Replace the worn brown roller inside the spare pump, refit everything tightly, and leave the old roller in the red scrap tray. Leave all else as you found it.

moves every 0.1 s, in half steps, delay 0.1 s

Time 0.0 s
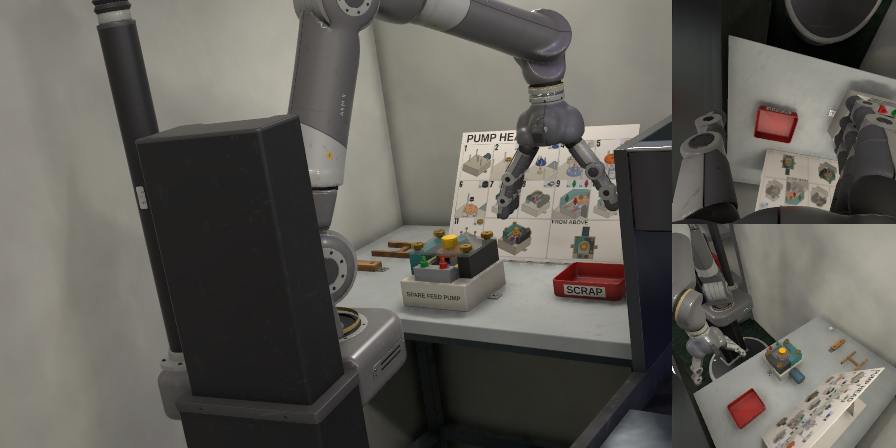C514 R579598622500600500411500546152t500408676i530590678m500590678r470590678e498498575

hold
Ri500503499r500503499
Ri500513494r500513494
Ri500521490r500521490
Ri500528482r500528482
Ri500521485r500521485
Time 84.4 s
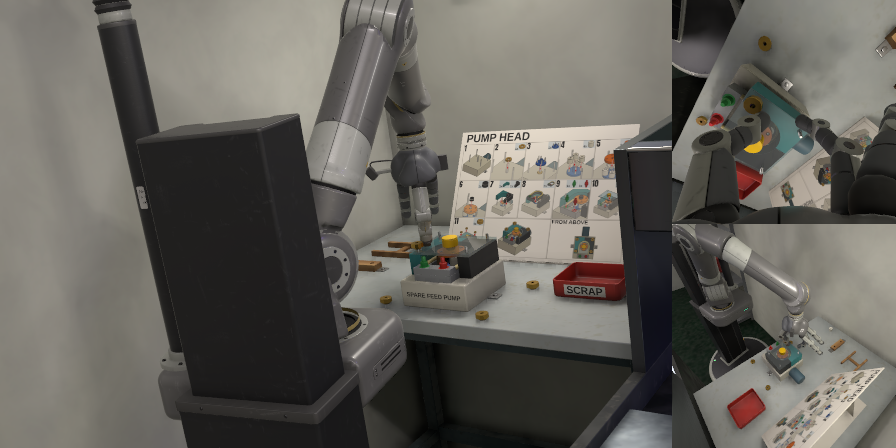C514 R522618685500600499503501600031t500471675i530625656m500526678r470625656e511509597

R454500495
R464500477t500499501e488486483
R479500466t500498501
R496500464t500497501
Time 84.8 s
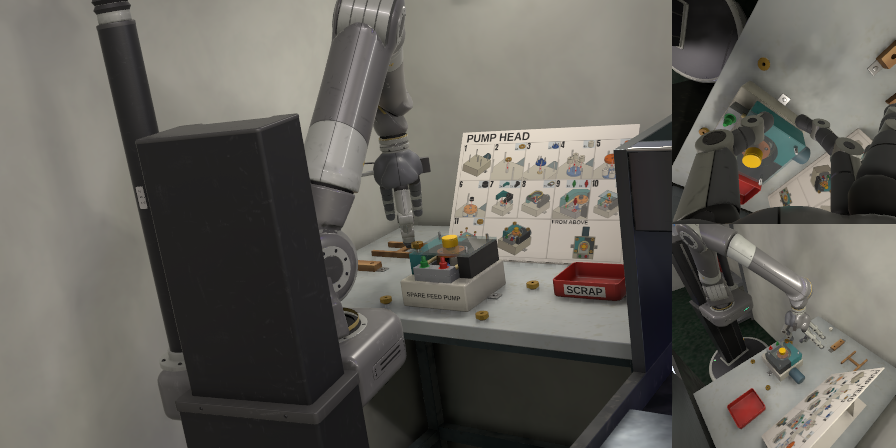C514 R513618683500600500503500600028t500475675i530625656m500526678r470625656e508507594

R511500464t500495501
R527500472t500494501
R537502482t500493501
R530502493
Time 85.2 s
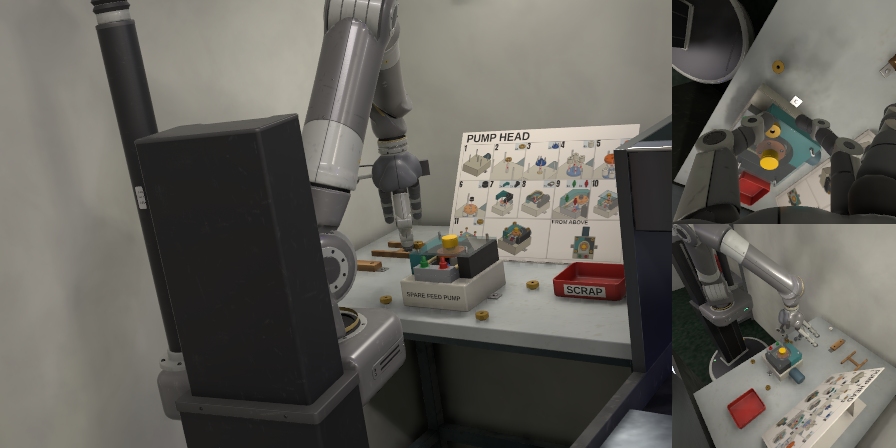C514 R515618677500600500504500600032t500470676i530625656m500526678r470625656e507505589

hold
Rt500501500
Rt500502500
R506500501t500503499
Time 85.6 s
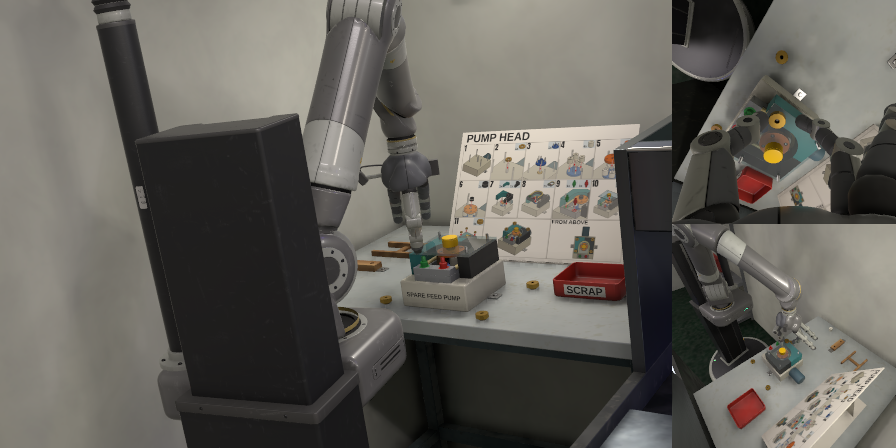C514 R518619676500600500504500600036t500467676i530625656m500526678r470625656e507505589

R518500504t500504499
R528500511t500505499
R527500523t500506499
R519500533t500506499
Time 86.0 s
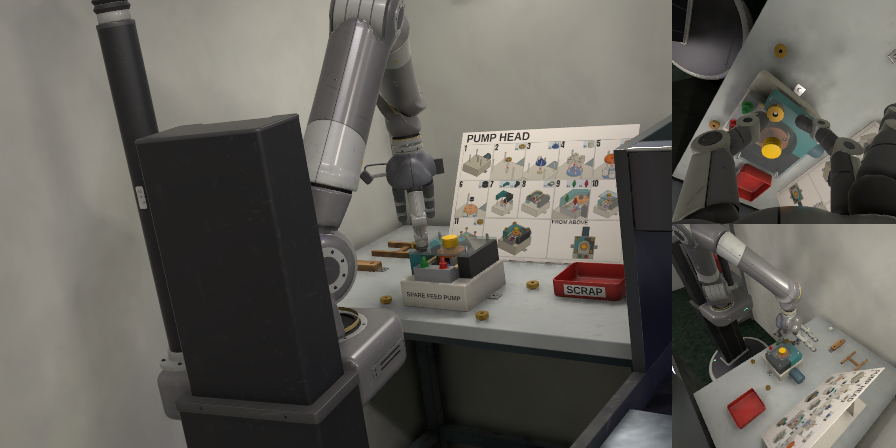C514 R522619678500600499504501600035t500467676i530625656m500526678r470625656e510506591

R501500537t500507499
R483500537
R469500527t500505499
R457500515
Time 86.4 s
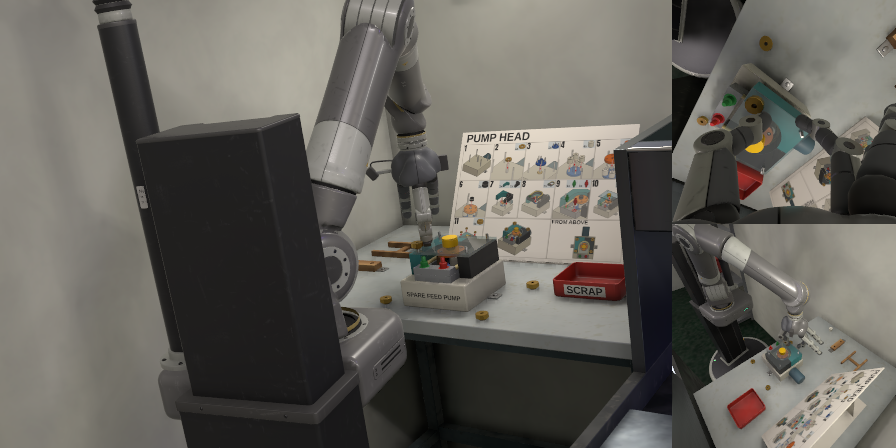C514 R522618685500600499503501600029t500473675i530625656m500526678r470625656e512509596

R456500496
R465500481t500498500m500501500
R477500468t500496501
R490500463
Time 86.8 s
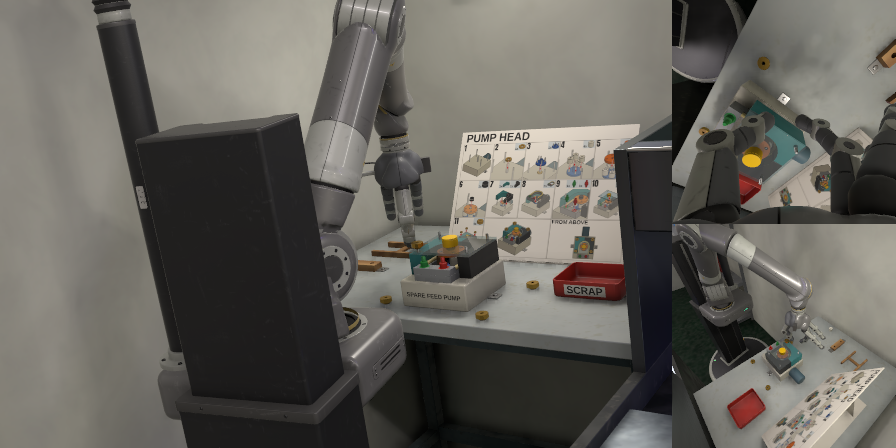C514 R514619684500600500503500600028t500475675i530625656m500526678r470625656e507506594

R511500464t500494501
R528500470t500494501e506494477
R539502483t500494501
R544500496
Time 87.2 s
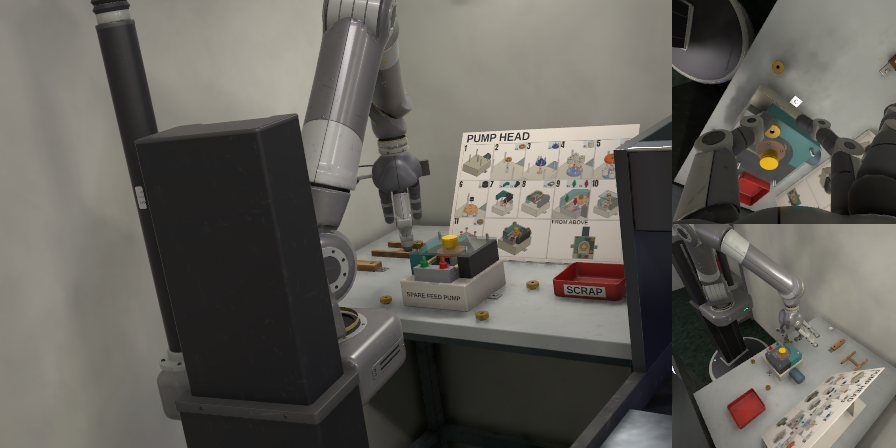C514 R516618677500600500504500600034t500470676i530625656m500527678r470625656e507505589

R540500512
R534500522t500502500
R519502533t500504500
R503500538t500504500
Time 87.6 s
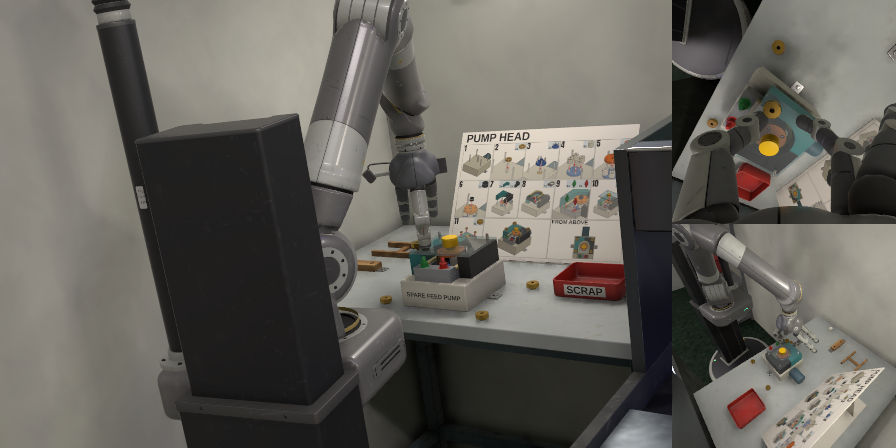C514 R524619679500600500504500600037t500466677i530625656m500527678r470625656e511508592

R483500537t500505499
R469500527t500505499
R456500512
R453500497t500501500
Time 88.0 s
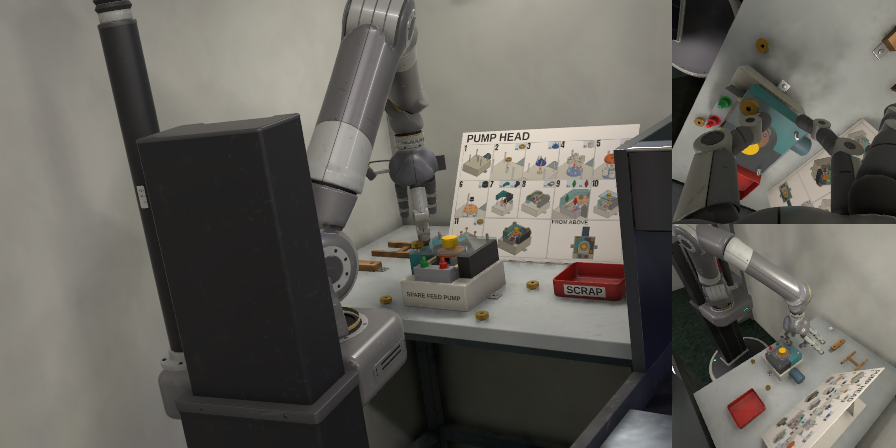C514 R520618686500600499503501600030t500473675i530625656m500527678r470625656e511509597

R462500479
R475502467t500497501
R493500461t500496501
R511500462t500495501
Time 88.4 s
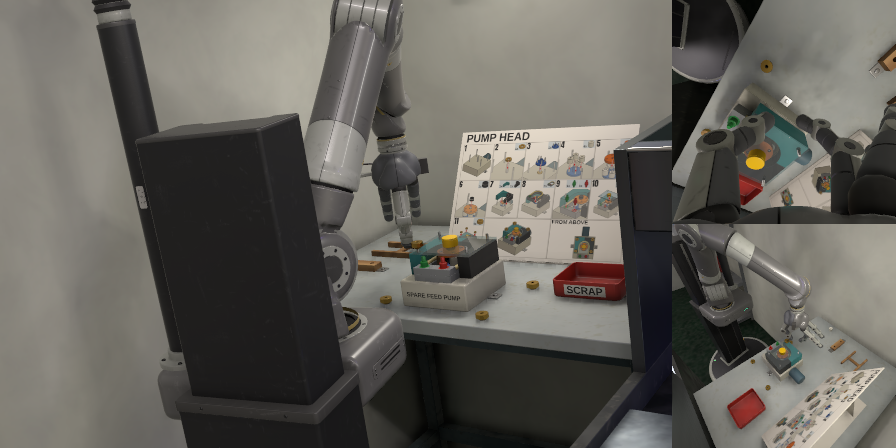C514 R513618682500600500503500600028t500475675i530625656m500527678r470625656e507506593

R528500470t500494501
R538502480t500494501
R531500483
R512498482
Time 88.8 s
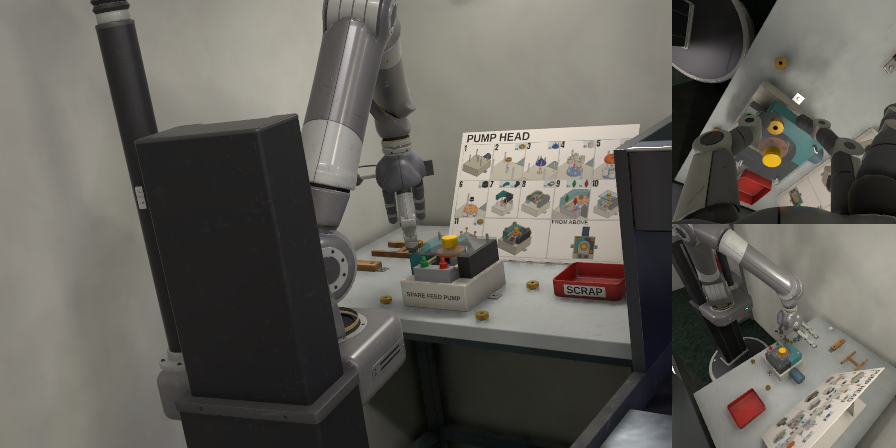C514 R518619676500600500504500600036t500468676i530625656m500527678r470625656e506504589

R499498487t500501500
Rt500502500
hold
Rt500502500
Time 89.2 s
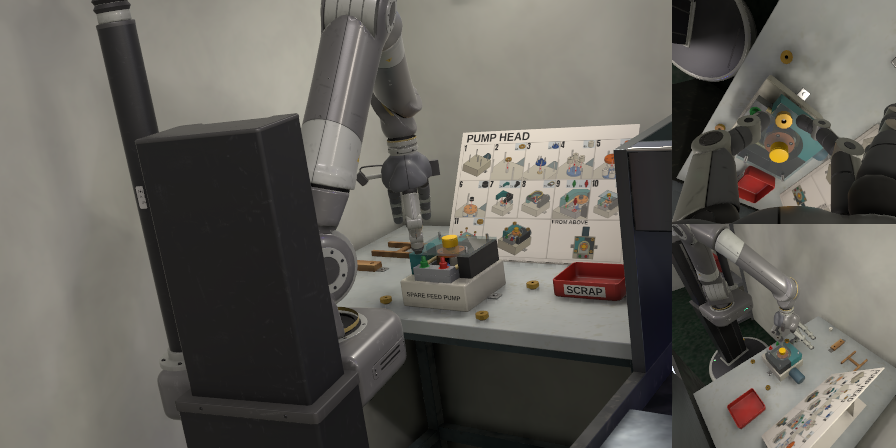C514 R518618674500600500504500600034t500469676i530625656m500527678r470625656e506503588

Rt500505500i500499501m500497501r500499501
Rt500506500m500496501
Rm500496500
Rt500506500m500494500
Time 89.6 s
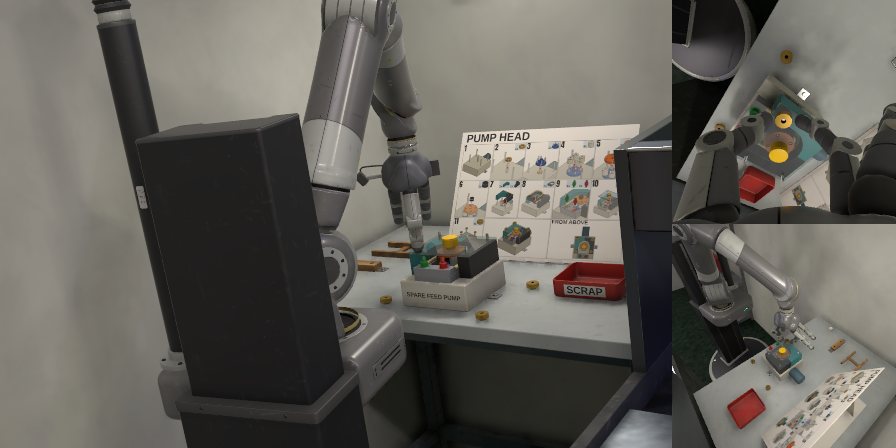C514 R518618674500600500504500600026t500474676i530625657m500524678r470625657e506503588

Rt500506500m500494500
Rt500501500
Rt500503499m500496499
Rt500507497i500497503m500490496r500497503
Rt500512495i500493506m500484493r500493506
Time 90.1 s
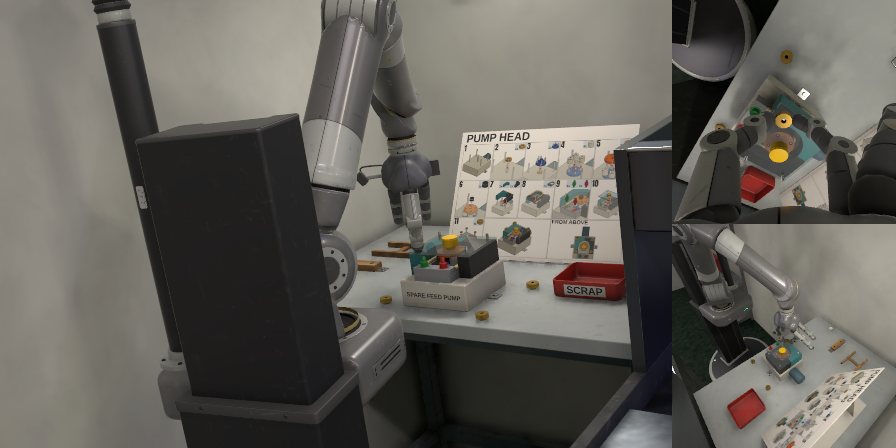C514 R518618674500600500504500600021t500476676i530624657m500520679r470624657e506503588

Rt500513495i500493506m500483492r500493506
Rt500513496i500492506m500482493r500492506
Rt500513496i500492506r500492506
Ri500492506r500492506
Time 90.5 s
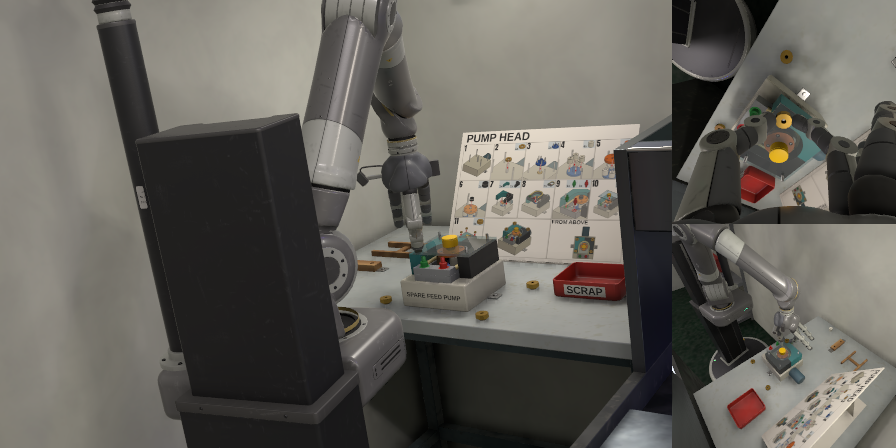C514 R518619674500600500504500600019t500477676i530616664m500520678r470616664e506503588

Ri500492505r500492505
Ri500492505r500492505
Ri500504497r500504497
hold
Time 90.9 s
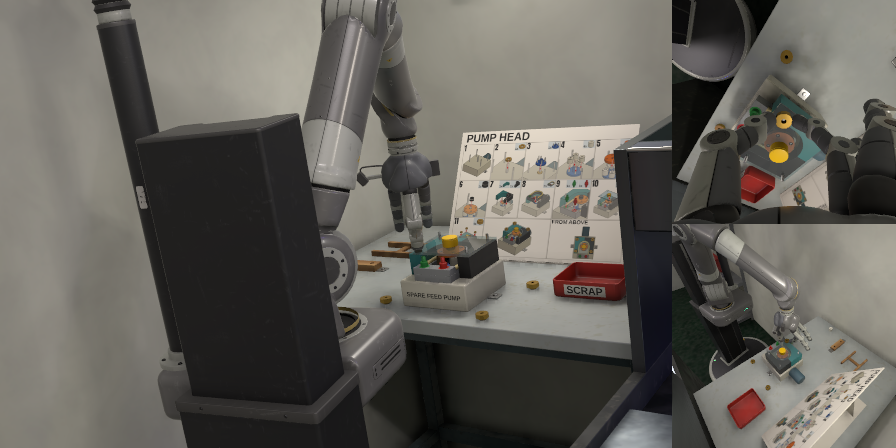C514 R518618674500600500504500600019t500477676i530607670m500520678r470607670e506503588

hold
Ri500507495r500507495
Ri500507495r500507495
Ri500507495r500507495
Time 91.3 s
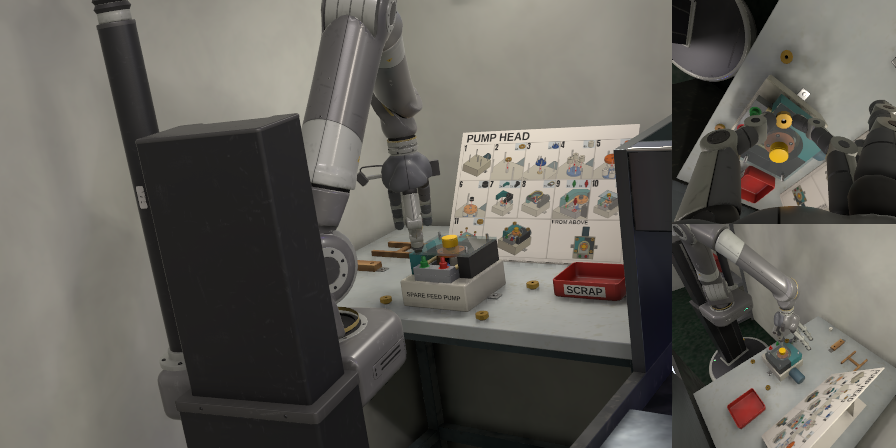C514 R518618674500600500504500600019t500477676i530616664m500520678r470616664e506503588

hold
hold
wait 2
R500498500500458500500e516506494
R500498500500414500500
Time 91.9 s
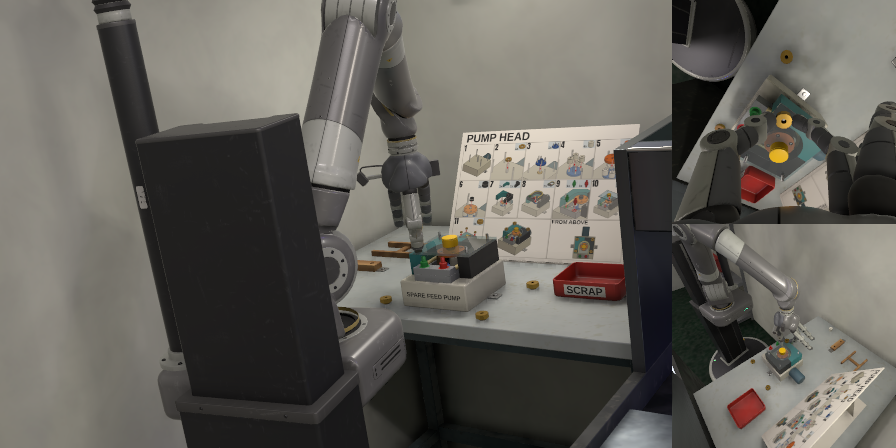C514 R518618674500600500499500600019t500477676i530620662m500520678r470620662e507504587

R502500500500402500500
R500498500500402500500
R500498500500400500500
R500500500500402500500e531512491
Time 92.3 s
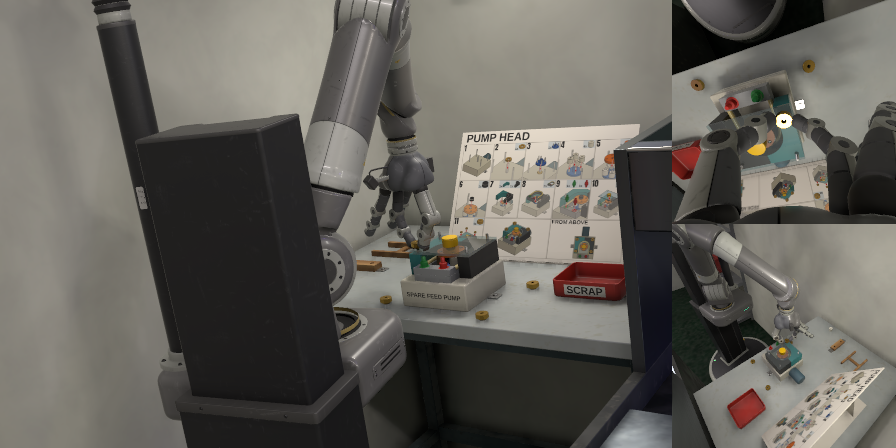C514 R518618674500600500430500572019t500478676i530620662m500520678r470620662e512506585

R500498500500402500500
R500498500500402500500
R500500500500402500500
R500500500500402500500
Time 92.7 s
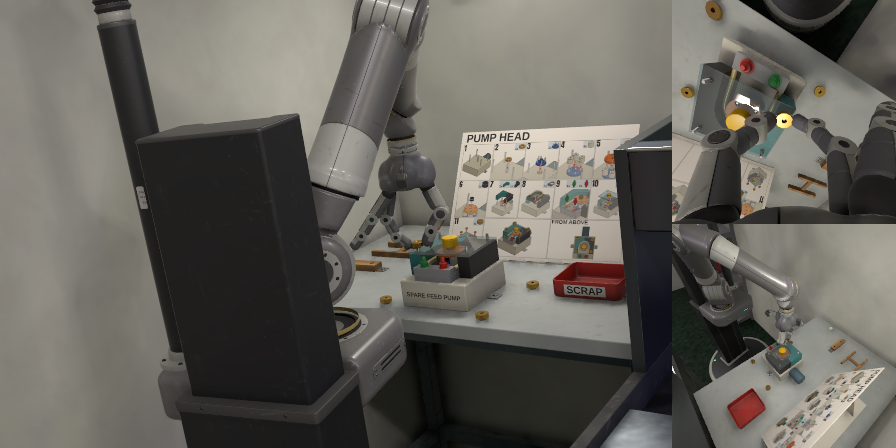C514 R518618674500600500400500503019t500478676i530620662m500520678r470620662e519509584

R500498500500402500500e535520492
R500498500500402500500
R500500500500402500500
R500498500500408500500
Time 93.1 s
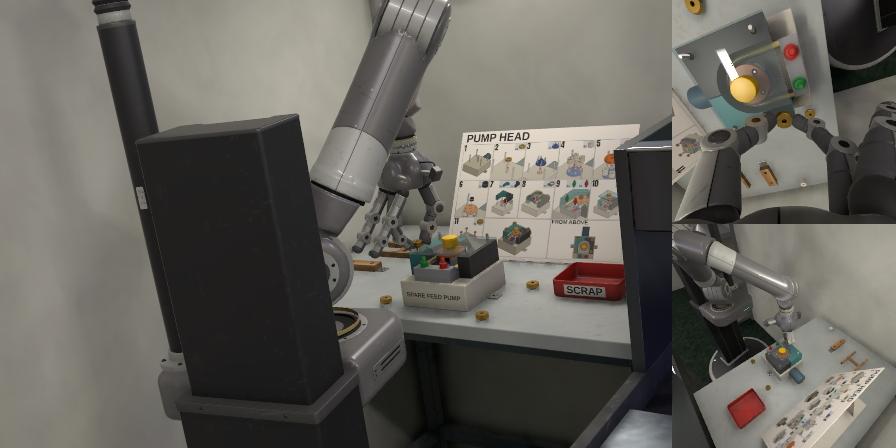C514 R518618674500600500426500433019t500478676i530620662m500520678r470620662e526513582

R500486500500444500500
R500476500
R498482500498498500500
R498494500
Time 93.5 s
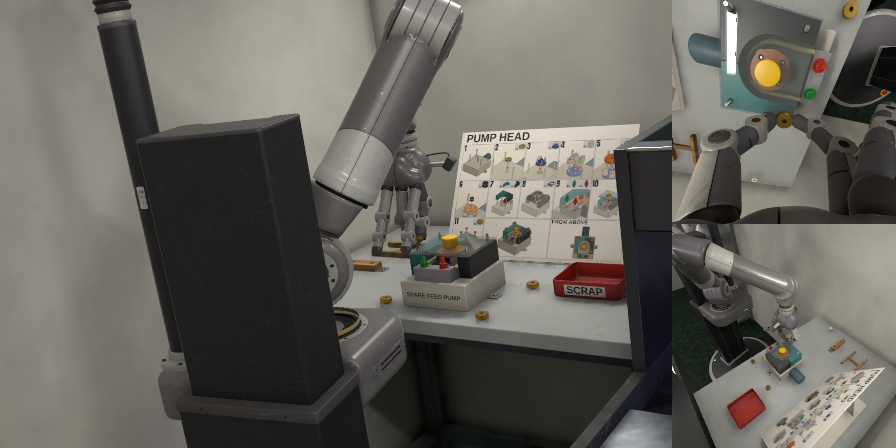C514 R518615674500600500453500412019t500478676i530620662m500520678r470620662e527513581

hold
hold
hold
hold
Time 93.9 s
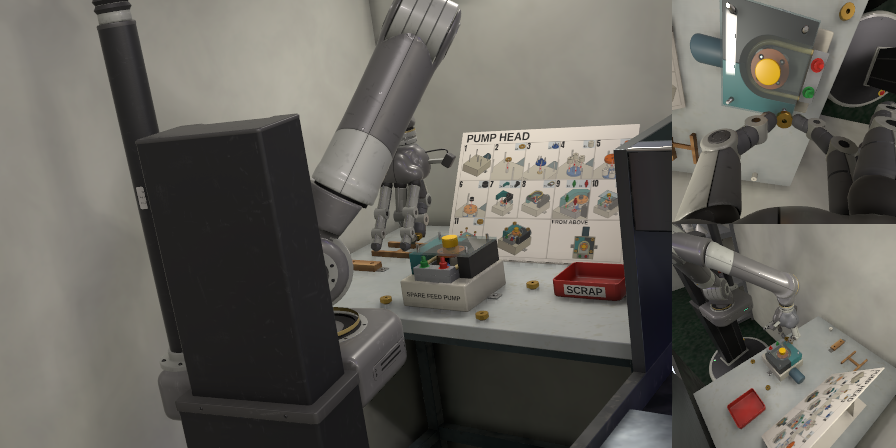C514 R518615674500600500453500411019t500478676i530620662m500520678r470620662e527513581

hold
R484492500500538500500
R465486502502578500500e467476502
R452492501500588498500e440464508
R451502501500586500500e407454519
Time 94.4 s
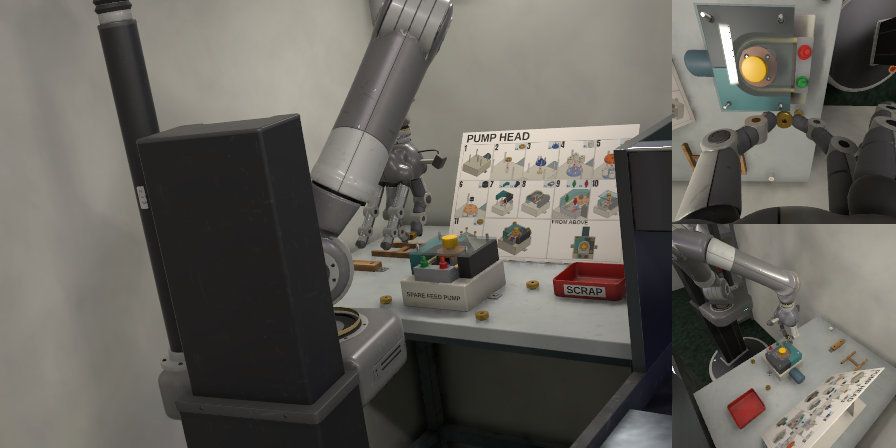C514 R513613674500600500424500435019t500478676i530620662m500520678r470620662e519508582

R450506502500586500500e401458519
R452508503500586500500e428474516
R456512502502586500500e458488513
R459518500500584500500
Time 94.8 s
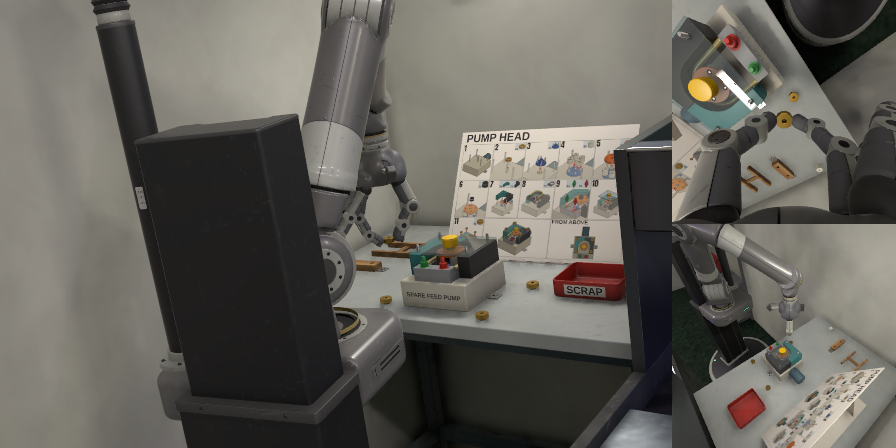C514 R502615674501600500400501497019t500478676i530620662m500520678r470620662e502502586

R457522500500582502500
R460528503502582500500
R467532500500584500500
R471536499500584502500
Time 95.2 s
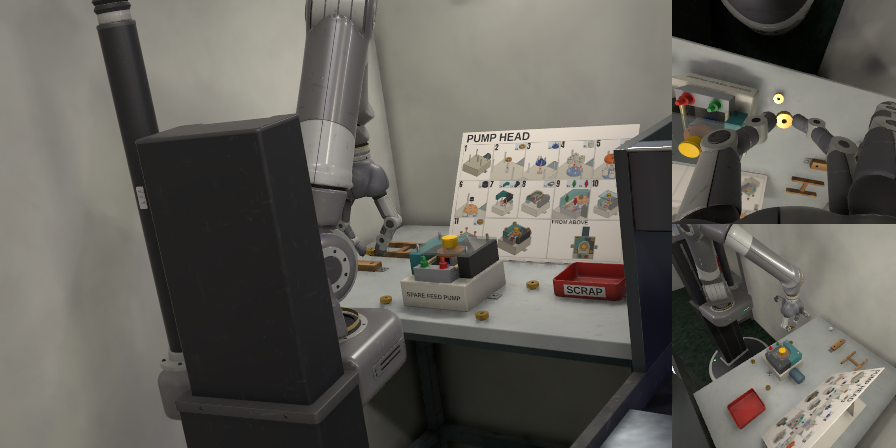C514 R493621674501600500419500558019t500478676i530620662m500520678r470620662e498502590

R477540501502582500500
R479542501500582500500
R482544500500584500500
R487546501502586500500
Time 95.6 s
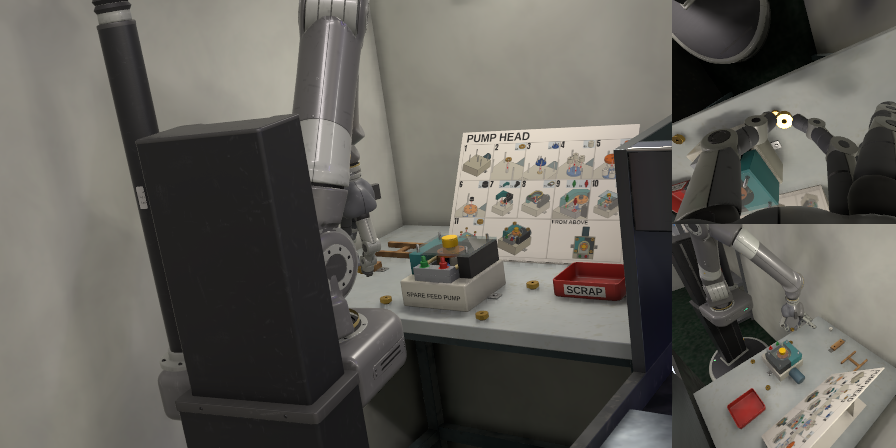C514 R488630675500600500471500596019t500478676i530620662m500520678r470620662e495503596

R492548500502586500500
R494548499500586500500
R498546500500576500500
R498538500502544500500
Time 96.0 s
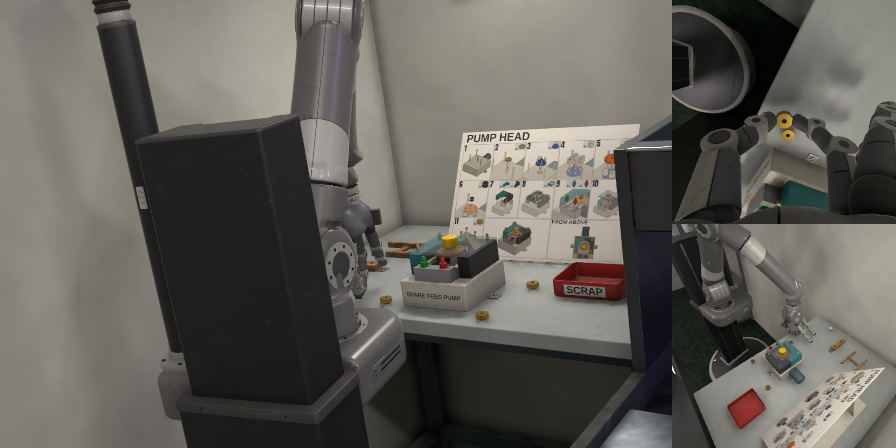C514 R486641675500600499536500593019t500478676i530620662m500520678r470620662e493506603

R498526500e509510514
Re509506506
R500504500
hold
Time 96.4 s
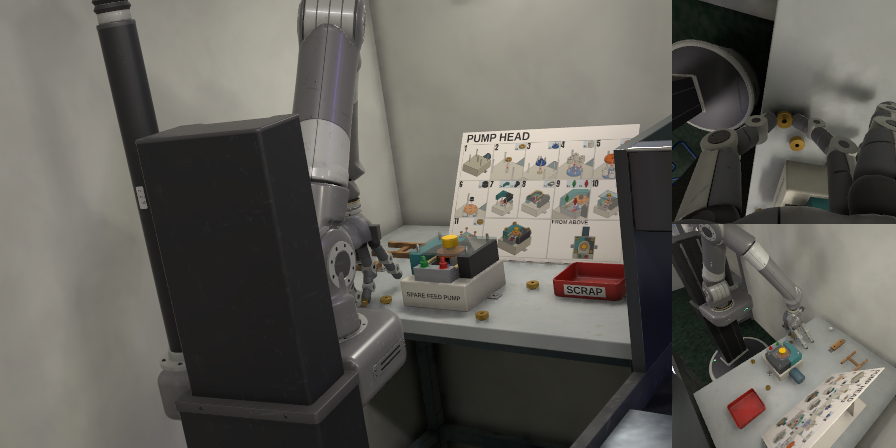C514 R486645675500600500547500588019t500478676i530620662m500520678r470620662e495507605

Ri500503498r500503498
hold
hold
Ri500503497r500503497
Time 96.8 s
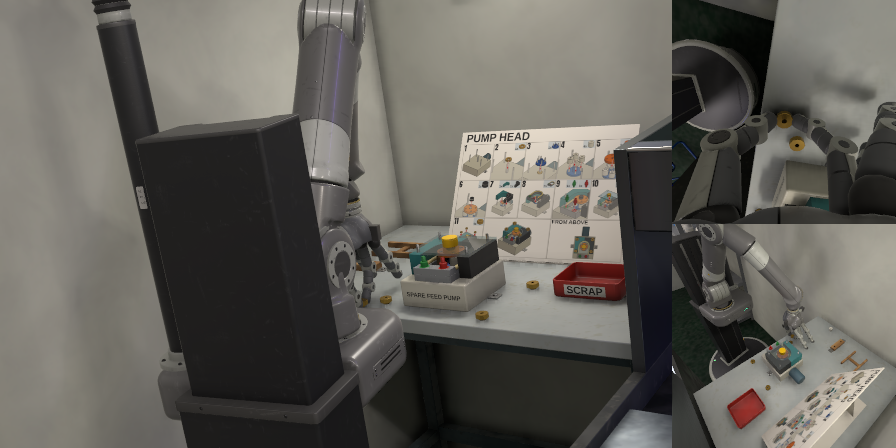C514 R486645675500600500547500588019t500478676i530621660m500520678r470621660e495507605

Rt500508498i500505496r500505496
hold
hold
Rt500505499m500488496
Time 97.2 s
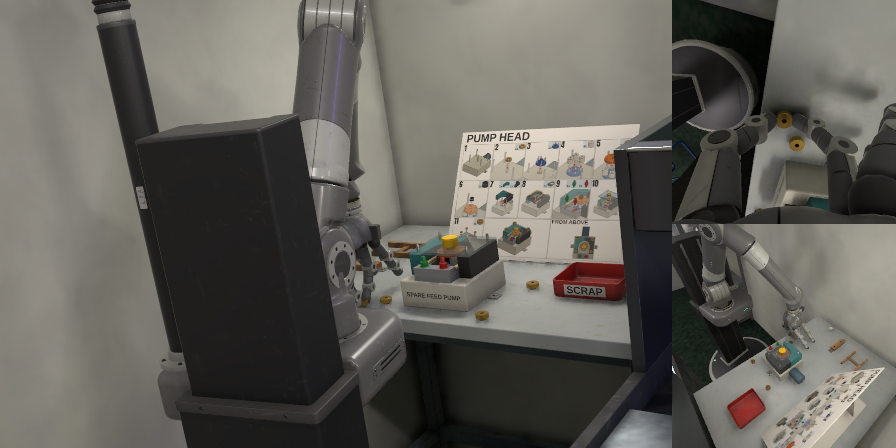C514 R486645675500600500547500588019t500478676i530626656m500520678r470626656e495507605

Rt500501499i500499501m500497499r500499501
Rt500499500i500498502m500501500r500498502
Rt500498500m500502500
Rt500496500m500503500
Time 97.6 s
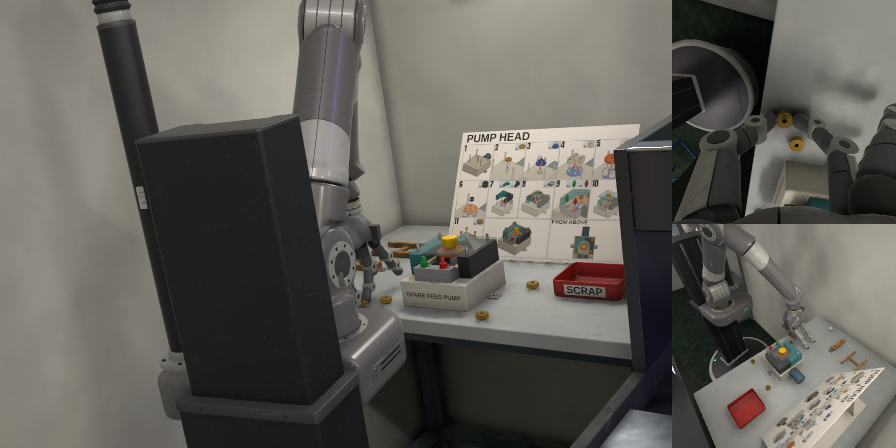C514 R486645675500600500547500588021t500477676i530625657m500522678r470625657e495507605

Rt500494500m500505500
Rt500487500m500511500
Rt500486500m500512500
Rt500486500i500500499m500512500r500500499
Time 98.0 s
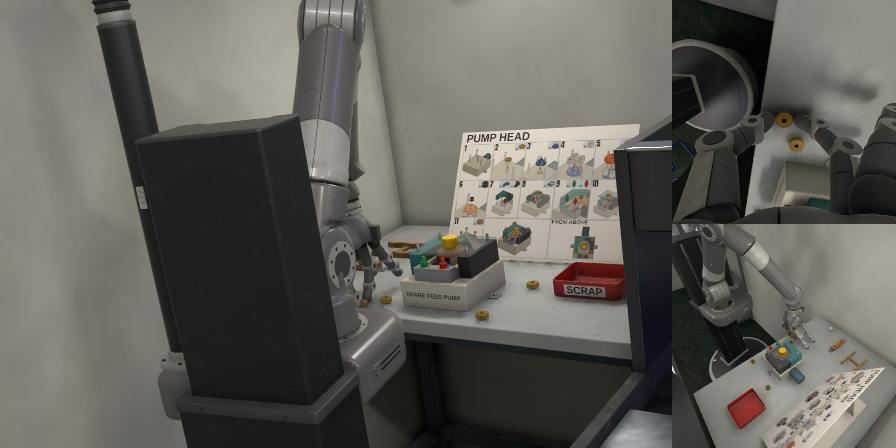C514 R486645675500600500547500588036t500470675i530624658m500529678r470624658e494507605

Rt500489500m500509500
Rt500495501i500501499r500501499
Rt500502501
R502494500t500505501m500504502
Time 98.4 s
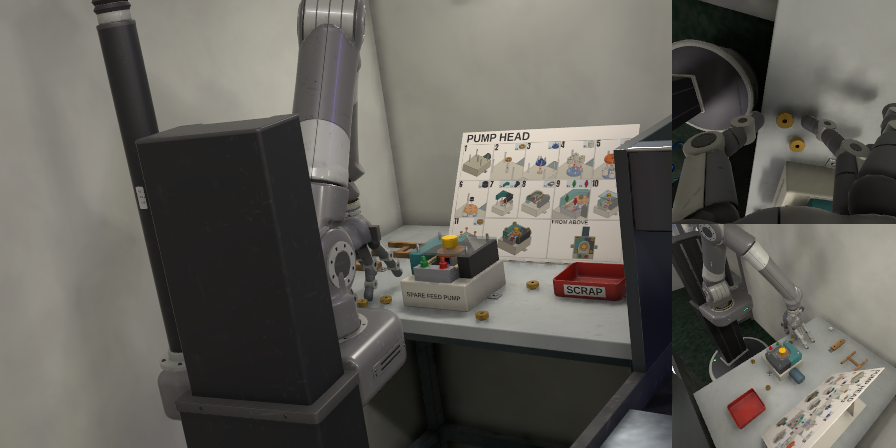C514 R486645675500600501547500588050t500461676i530625656m500534677r470625656e494507605

R502472500498500500500m500503502
R504444499500502500500m500498501
R513418499500506500500m500495500
R529404499500508500500t500501500m500495500
